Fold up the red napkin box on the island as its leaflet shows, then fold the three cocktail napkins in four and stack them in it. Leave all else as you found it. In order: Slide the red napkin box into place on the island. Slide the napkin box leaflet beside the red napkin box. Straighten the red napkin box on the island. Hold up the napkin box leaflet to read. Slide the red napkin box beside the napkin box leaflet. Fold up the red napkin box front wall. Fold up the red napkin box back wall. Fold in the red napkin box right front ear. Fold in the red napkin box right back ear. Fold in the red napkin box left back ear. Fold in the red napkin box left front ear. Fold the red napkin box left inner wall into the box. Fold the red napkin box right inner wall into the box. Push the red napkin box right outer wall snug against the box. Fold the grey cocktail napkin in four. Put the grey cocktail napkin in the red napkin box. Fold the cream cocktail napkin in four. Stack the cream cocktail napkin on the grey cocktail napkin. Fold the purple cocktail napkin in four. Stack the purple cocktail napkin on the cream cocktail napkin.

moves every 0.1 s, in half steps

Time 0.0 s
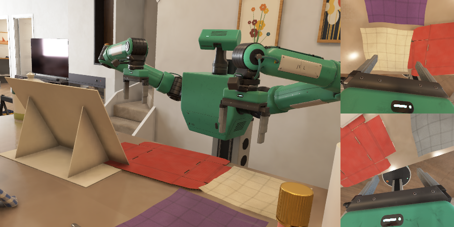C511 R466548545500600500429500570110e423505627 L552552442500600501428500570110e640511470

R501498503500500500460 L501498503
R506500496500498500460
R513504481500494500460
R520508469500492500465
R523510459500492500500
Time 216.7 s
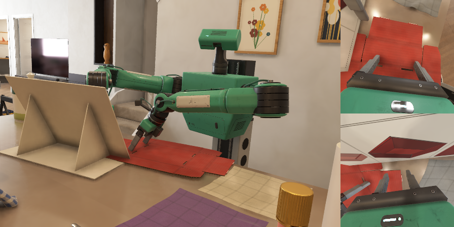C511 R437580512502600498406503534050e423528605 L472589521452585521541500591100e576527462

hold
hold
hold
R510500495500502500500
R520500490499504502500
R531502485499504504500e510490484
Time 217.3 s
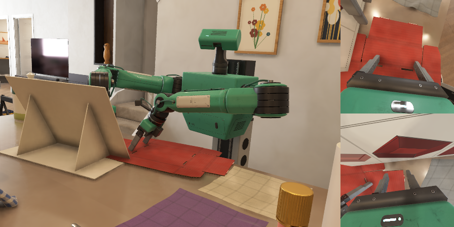C511 R439581511501600498407502536050e423528604 L472589521452585521541500591100e576527462

R536502483e512492479
R540500478497504501500
R540500476497504501500
R542502477497504503500
R541504474
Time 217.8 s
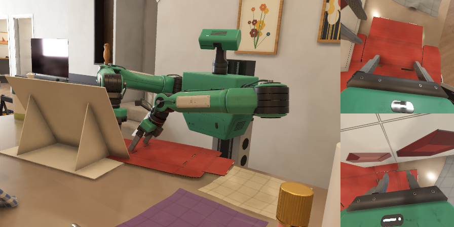C511 R450581505499600496408501539050e427526598 L472589521452585521541500591100e576527462

R539506474497502501500
R537506473497504501500
R533506472497504501500
R529508472497504501500
R521510476
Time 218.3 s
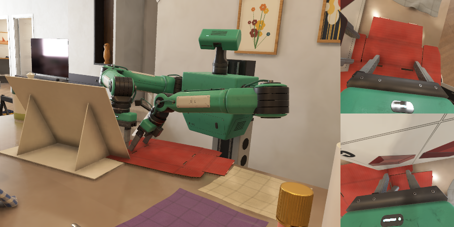C511 R459583497498600494409500542050e431527590 L472589521452585521541500591100e576527462

R516508480499500502500
R508504488
hold
hold
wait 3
R497500501
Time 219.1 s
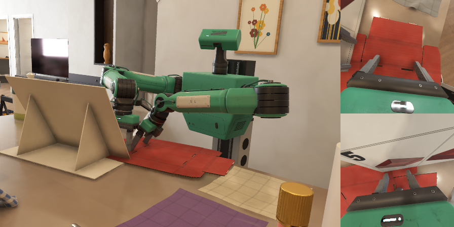C511 R461584495497600494409500541050e433527587 L472589521452585521541500591100e576527462

R496500501
hold
R500500500
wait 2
L505534504
L505540504
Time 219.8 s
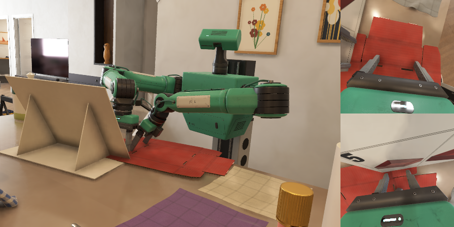C511 R460584495497600494409500541050e433527587 L472589521452585521541500591100e576527462

L505544504
L505546504
hold
L505548504
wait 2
R498502499
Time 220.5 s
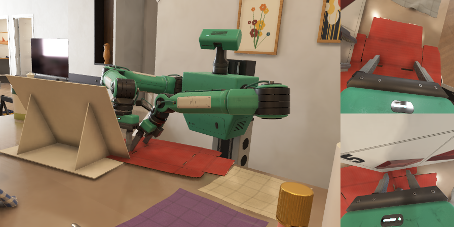C511 R460584495497600494409500541050e433528587 L472589521451585522541500591100e577528462

R496504494
R494506492
R493508489
R493508489
R493508489
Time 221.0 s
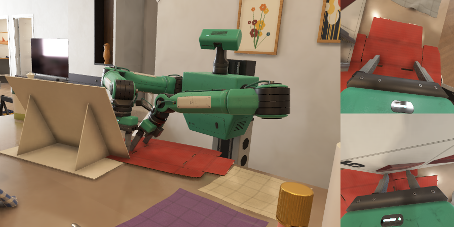C511 R460585494497600494409500541050e434529585 L472589521451585522541500591100e577528462

R491510488
hold
hold
hold
hold
R494508492 L506550508
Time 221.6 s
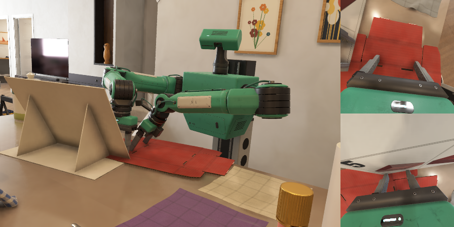C511 R460585494498600495409500541050e435529585 L472589521451585521541501591100e577528462

R496506494 L507550509
L509550512
R495504496
R495504496 L509550512
R496504499
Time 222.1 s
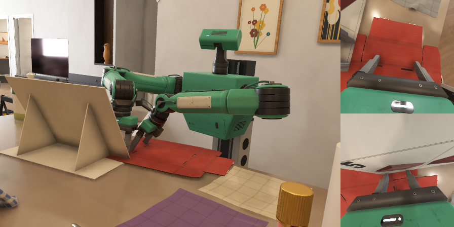C511 R460585494497600495409500541050e434529585 L472589521451585522541500591100e577528461

hold
R497502497
R496504494
R494506492
R493508489
R491510488
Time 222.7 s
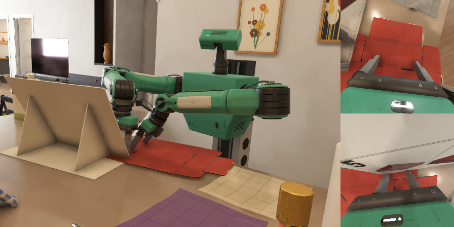C511 R460585493497600495409500541050e435529585 L472589521451585521541501591100e577528462

hold
hold
hold
R490512488 L510550514
R490514486 L511550517
L510550519
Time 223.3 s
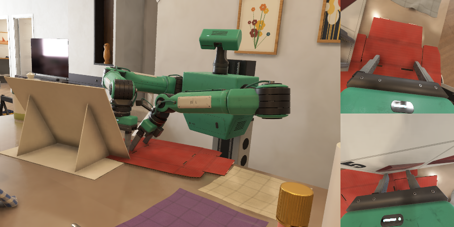C511 R460585493498600495409500541050e435529584 L472589521451585521541501591099e577528462

R488516485 L512550519
L512550521
hold
hold
R489516483
R488518481
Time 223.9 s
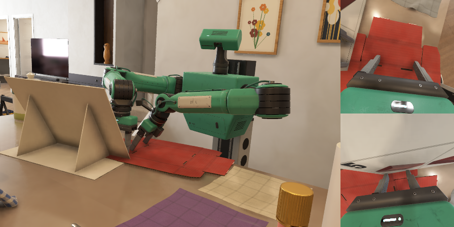C511 R460585493498600496409500541050e435529584 L473589521451585521540501592096e577528462

R486518480
R484520479
hold
hold
hold
R485524478 L510552519
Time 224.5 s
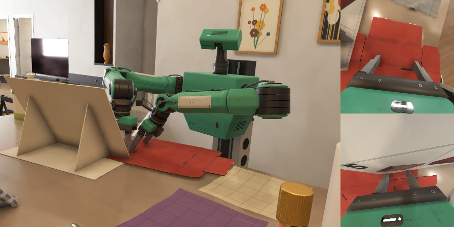C511 R460585493498600497409500541050e436529583 L473589521451585521540501592096e577528462

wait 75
R483524477
hold
hold
hold
hold
hold
hold
hold
hold
hold
hold
hold
hold
hold
hold
hold
hold
hold
hold
hold
hold
hold
hold
hold
hold
hold
hold
hold
hold
hold
hold
hold
hold
hold
hold
hold
hold
hold
hold
hold
hold
hold
hold
hold
hold
hold
hold
hold
hold
hold
hold
hold
hold
hold
hold
hold
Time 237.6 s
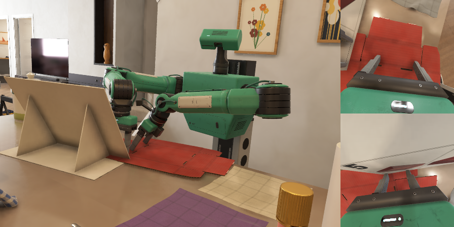C511 R460585493498600497409500541050e436529583 L473589521451585521540501592096e577528462

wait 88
R485524478
hold
hold
hold
hold
hold
hold
hold
hold
hold
hold
hold
hold
hold
hold
hold
hold
hold
hold
hold
hold
hold
hold
hold
hold
hold
hold
hold
hold
hold
hold
hold
hold
hold
hold
hold
hold
hold
hold
hold
hold
hold
hold
hold
hold
hold
hold
hold
hold
hold
hold
hold
hold
hold
hold
hold
hold
hold
hold
hold
hold
hold
hold
hold
hold
hold
hold
hold
hold
hold
hold
hold
hold
hold
hold
hold
hold
hold
hold
hold
R484524479
hold
hold
hold
R485524478
hold
hold
hold
hold
hold
hold
hold
hold
hold
hold
hold
hold
hold
hold
hold
hold
hold
hold
hold
hold
hold
hold
hold
hold
hold
hold
hold
hold
hold
hold
hold
hold
hold
hold
hold
hold
hold
hold
hold
hold
hold
hold
hold
hold
hold
hold
hold
hold
hold
hold
hold
hold
hold
hold
hold
hold
hold
hold
hold
hold
hold
hold
hold
hold
hold
hold
hold
hold
hold
hold
hold
hold
hold
hold
hold
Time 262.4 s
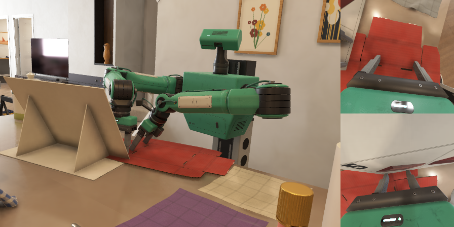C511 R460585492498600497409500541050e436529583 L473589521451585521540501592096e577528461

hold
R482524479
hold
hold
hold
hold
hold
hold
hold
hold
hold
hold
hold
hold
hold
hold
hold
hold
hold
hold
hold
hold
hold
hold
hold
hold
hold
hold
hold
hold
hold
hold
hold
hold
hold
hold
hold
hold
hold
hold
hold
hold
hold
hold
hold
hold
hold
hold
hold
hold
hold
hold
hold
hold
hold
hold
hold
hold
hold
hold
hold
hold
hold
hold
hold
hold
hold
hold
hold
R485524478
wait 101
R484524479
hold
hold
R485524478
hold
hold
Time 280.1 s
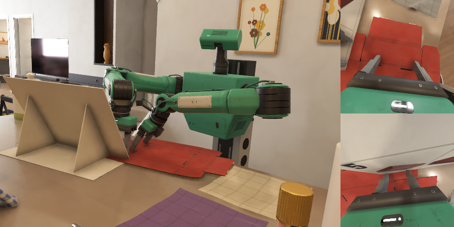C511 R459585492498600497409500541050e436529583 L473589521451585521540501592096e577528461

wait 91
R482524479
hold
hold
hold
hold
hold
hold
hold
hold
hold
hold
hold
hold
hold
hold
hold
hold
hold
hold
hold
hold
hold
hold
hold
hold
hold
hold
hold
hold
hold
hold
hold
hold
hold
hold
hold
hold
hold
hold
hold
hold
hold
hold
hold
hold
hold
hold
hold
hold
hold
hold
hold
hold
hold
hold
hold
hold
hold
hold
hold
hold
hold
hold
hold
hold
hold
hold
hold
hold
hold
hold
hold
hold
hold
hold
hold
hold
hold
hold
hold
hold
hold
hold
hold
hold
hold
hold
R485524478
hold
hold
hold
hold
hold
hold
hold
hold
hold
hold
hold
hold
hold
hold
hold
hold
hold
hold
hold
hold
hold
hold
hold
hold
hold
hold
hold
hold
hold
hold
hold
hold
hold
hold
hold
hold
hold
hold
hold
hold
hold
hold
hold
hold
hold
hold
hold
hold
hold
hold
hold
hold
hold
hold
hold
hold
hold
hold
hold
hold
hold
hold
hold
hold
hold
hold
hold
hold
R484526479
hold
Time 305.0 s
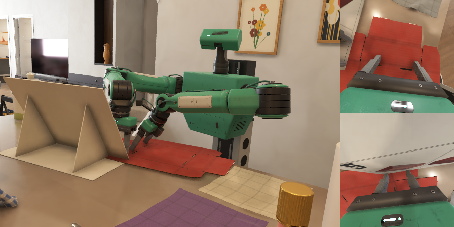C511 R459585492498600497409500541050e436529582 L473589521451585521540501592096e577528462

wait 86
R485524478
hold
hold
R482524479
hold
hold
hold
hold
hold
hold
hold
hold
hold
hold
hold
hold
hold
hold
hold
hold
hold
hold
hold
hold
hold
hold
hold
hold
hold
hold
hold
hold
hold
hold
hold
hold
hold
hold
hold
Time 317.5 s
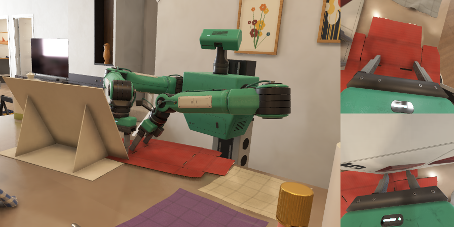C511 R459585492498600497409500541050e437530582 L473589521451585521540501592096e577528462

hold
hold
hold
hold
hold
hold
hold
hold
hold
hold
hold
hold
hold
hold
hold
hold
hold
hold
hold
hold
hold
hold
hold
hold
hold
hold
hold
hold
hold
hold
hold
hold
hold
hold
hold
hold
hold
hold
hold
hold
hold
hold
hold
hold
hold
hold
hold
hold
hold
hold
hold
hold
hold
hold
hold
R485524478
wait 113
R484524479
hold
hold
hold
hold
hold
hold
hold
hold
hold
hold
hold
hold
hold
hold
hold
hold
hold
hold
hold
hold
hold
hold
hold
hold
hold
hold
hold
hold
R484524479
hold
hold
hold
hold
hold
hold
hold
hold
hold
hold
hold
hold
hold
hold
hold
hold
hold
hold
hold
hold
hold
hold
hold
hold
hold
R485524478
hold
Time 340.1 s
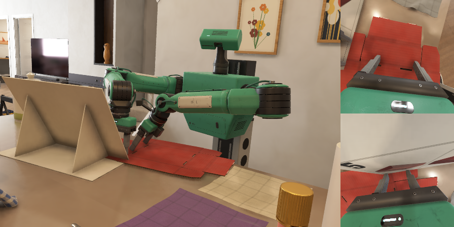C511 R459586491498600497409500541050e437530582 L473589521451585521540501592096e577528461

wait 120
R484524479
hold
hold
hold
hold
hold
hold
hold
hold
hold
hold
hold
hold
hold
hold
hold
hold
hold
hold
hold
hold
hold
hold
hold
hold
hold
hold
hold
hold
hold
R484524479
hold
hold
hold
hold
hold
hold
hold
hold
hold
hold
hold
hold
hold
hold
hold
hold
hold
hold
hold
hold
hold
hold
hold
hold
hold
hold
hold
hold
R484524479
hold
hold
hold
hold
hold
hold
hold
hold
hold
hold
hold
hold
hold
hold
hold
hold
hold
hold
hold
hold
hold
hold
hold
hold
hold
hold
hold
hold
hold
R484524479
hold
hold
hold
hold
hold
hold
hold
hold
hold
hold
hold
hold
hold
hold
hold
hold
hold
hold
hold
hold
hold
hold
hold
hold
hold
hold
hold
hold
hold
hold
R484524479
hold
hold
R483522477
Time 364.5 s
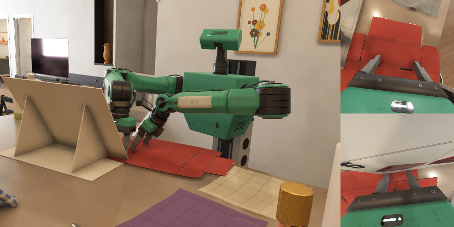C511 R459586491498600497409500541050e437530582 L473589521451585521540501592096e577528461

R483520477
R482520474
R482520474
R481520476
R481520476
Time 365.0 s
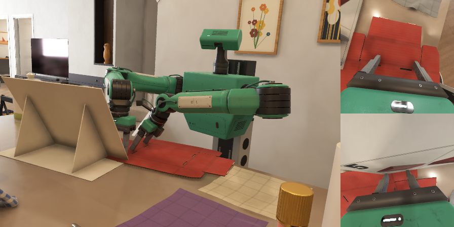C511 R459585490498600497409499541050e437529581 L473589521451585521540501592096e577528462

R481520476
hold
R483524477
hold
hold
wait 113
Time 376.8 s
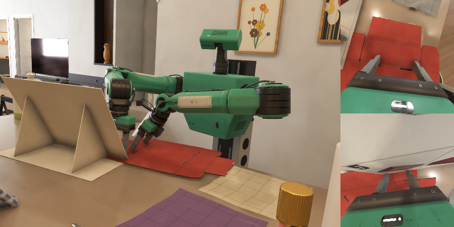C511 R458584490498600497409500541050e438529581 L473589521451585521540501592096e577528462

hold
hold
hold
hold
hold
hold
hold
hold
hold
hold
hold
hold
hold
hold
hold
hold
hold
hold
hold
hold
hold
hold
hold
hold
hold
hold
hold
hold
hold
hold
hold
hold
hold
hold
hold
hold
hold
hold
hold
hold
hold
hold
hold
hold
hold
hold
hold
hold
hold
hold
hold
hold
hold
hold
hold
hold
hold
hold
hold
hold
hold
hold
hold
hold
hold
hold
hold
hold
hold
hold
hold
hold
R485524478
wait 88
R482524479
hold
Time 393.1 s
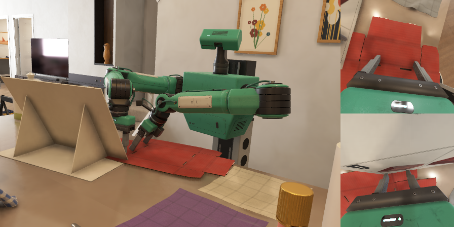C511 R458584490498600497409500541050e438529581 L473589521451585521540501592096e577528461

hold
hold
hold
hold
hold
hold
hold
hold
hold
hold
hold
hold
hold
hold
hold
hold
hold
hold
hold
hold
hold
hold
hold
hold
hold
hold
hold
hold
hold
hold
hold
hold
hold
hold
hold
hold
hold
hold
hold
hold
hold
hold
hold
hold
hold
hold
hold
hold
hold
hold
hold
hold
hold
hold
hold
hold
hold
hold
hold
hold
hold
hold
hold
hold
hold
hold
hold
hold
hold
hold
hold
hold
hold
hold
hold
hold
hold
R484526479
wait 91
R485524478
hold
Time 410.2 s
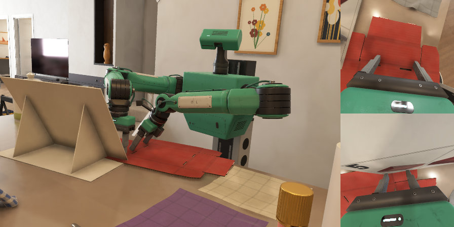C511 R458584489498600497409500541050e438529581 L473589521451585521540501592096e577528461

hold
R482524479
hold
hold
hold
hold
hold
hold
hold
hold
hold
hold
hold
hold
hold
hold
hold
hold
hold
hold
hold
hold
hold
hold
hold
hold
hold
hold
hold
hold
hold
hold
hold
hold
hold
hold
hold
hold
hold
hold
hold
hold
hold
hold
hold
hold
hold
hold
hold
hold
hold
hold
hold
hold
hold
hold
hold
hold
hold
hold
hold
hold
hold
hold
hold
hold
hold
hold
hold
hold
hold
hold
hold
hold
hold
hold
hold
hold
hold
hold
hold
hold
hold
hold
hold
hold
hold
hold
hold
hold
hold
hold
hold
hold
hold
hold
hold
hold
hold
hold
hold
R484526479
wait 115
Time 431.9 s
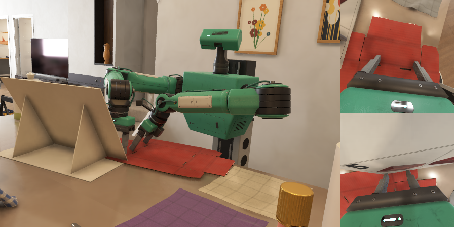C511 R458584489498600497409500541050e438529580 L473589521451585521540501592096e577528461

hold
hold
hold
hold
hold
hold
hold
hold
hold
hold
hold
hold
hold
hold
hold
hold
R482524479
hold
R485524478
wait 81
R482524479
hold
hold
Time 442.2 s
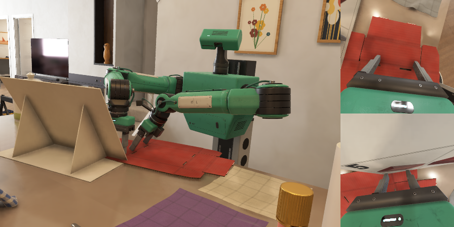C511 R458584489498600497409500541050e438529580 L473589521451585521540501592096e577528461

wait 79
R484526479
hold
hold
hold
hold
hold
hold
hold
hold
hold
hold
hold
hold
hold
hold
hold
hold
hold
hold
hold
hold
hold
hold
hold
hold
hold
hold
hold
hold
hold
hold
hold
hold
hold
hold
hold
hold
hold
hold
hold
hold
hold
hold
hold
hold
hold
hold
hold
hold
hold
hold
hold
hold
hold
hold
hold
hold
hold
hold
hold
hold
hold
hold
hold
hold
hold
R485524478
hold
hold
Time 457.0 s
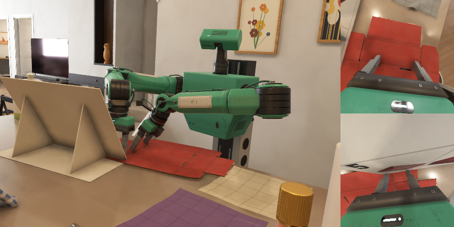C511 R458585489498600497409500541050e438530580 L473589521451585521540500592096e577528461

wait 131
R482524479
hold
hold
hold
hold
hold
hold
hold
hold
hold
hold
hold
hold
hold
hold
hold
hold
hold
hold
hold
hold
hold
hold
hold
hold
hold
hold
hold
hold
hold
hold
hold
hold
hold
hold
hold
hold
hold
hold
hold
hold
hold
hold
hold
hold
hold
hold
hold
hold
hold
hold
hold
hold
hold
hold
hold
hold
hold
hold
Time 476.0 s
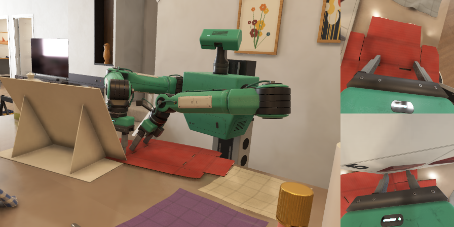C511 R458585489498600497409500541050e438530580 L473589521451585521540500592096e577528461

hold
hold
hold
hold
hold
hold
hold
hold
hold
hold
hold
hold
hold
hold
hold
hold
hold
hold
hold
hold
hold
hold
hold
hold
hold
hold
hold
hold
hold
hold
hold
hold
hold
hold
hold
hold
hold
hold
hold
hold
hold
hold
hold
R484526479
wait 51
R485524478
R485522478
R483522477
R483522477
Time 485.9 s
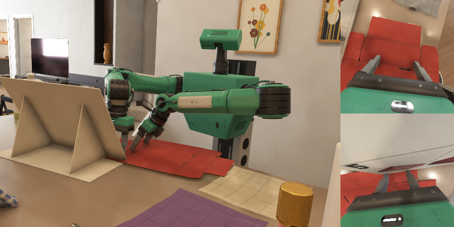C511 R458584488498600497409500541050e439530580 L473589521451585521540500592095e577528461

R483522477
R483522475
hold
R483524477
hold
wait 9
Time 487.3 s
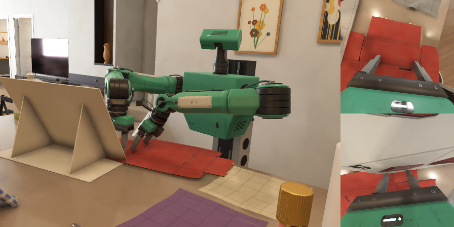C511 R458584488498600497409500540050e439529579 L473589521451585521540500592095e577528461

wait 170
L510552520
hold
hold
hold
hold
hold
hold
hold
hold
hold
hold
hold
hold
hold
hold
hold
hold
hold
hold
hold
hold
hold
hold
hold
hold
hold
hold
hold
hold
hold
hold
hold
hold
hold
hold
hold
hold
hold
hold
hold
hold
hold
hold
hold
hold
hold
hold
hold
hold
hold
hold
hold
hold
hold
hold
hold
hold
hold
hold
R484524479
hold
hold
hold
hold
hold
hold
hold
hold
hold
hold
hold
hold
hold
hold
hold
hold
hold
hold
hold
hold
hold
hold
hold
hold
hold
hold
hold
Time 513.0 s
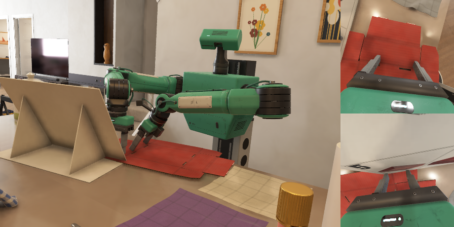C511 R457584488499600497408500540050e439530579 L473589521451585521540500592095e577528461

hold
hold
hold
hold
hold
hold
hold
hold
hold
hold
hold
hold
hold
hold
R484524479
hold
hold
hold
hold
hold
hold
hold
hold
hold
hold
hold
hold
hold
hold
hold
hold
hold
hold
hold
hold
hold
hold
hold
hold
hold
hold
hold
hold
hold
hold
hold
hold
hold
hold
hold
hold
hold
hold
hold
hold
hold
hold
hold
hold
hold
R482524479
hold
hold
R484526479
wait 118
R484524479
hold
hold
hold
hold
hold
hold
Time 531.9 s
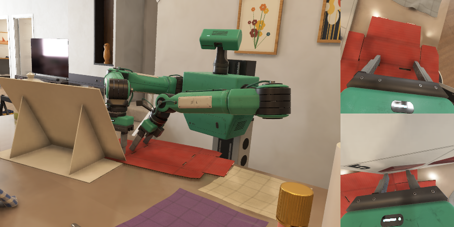C511 R457584487499600497408500540050e439530579 L473589521451585521540500592095e577528461

hold
hold
hold
hold
hold
hold
hold
hold
hold
hold
hold
hold
hold
hold
hold
hold
hold
hold
hold
hold
hold
hold
hold
hold
hold
hold
hold
hold
hold
hold
hold
hold
hold
hold
R484524479
hold
hold
hold
R484526479
hold
hold
hold
hold
R482524479
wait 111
R484526479
hold
hold
